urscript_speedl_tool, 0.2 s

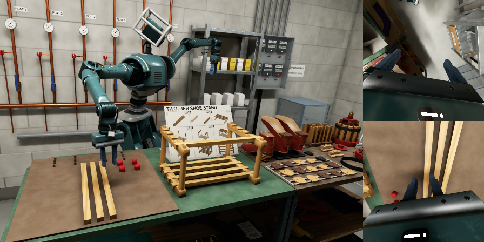R -252 452 890, 5 100 -6, -79 0 -61, 31. L 244 161 1839, 0 100 0, 33 0 94, 110. Base. Camera 578, 2 28 96, 100 -7 0

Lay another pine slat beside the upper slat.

speedl(in_tool([-0.089, 0.174, 0.115, -0.04, -0.14, 0.55]), a=5) # right
rq_move(183) # right
speedl(in_tool([0.000, 0.000, 0.000, 0.00, 0.00, 0.00]), a=5) # left
rq_move(0) # left
set_base([0.000, 0.000, 0.00])
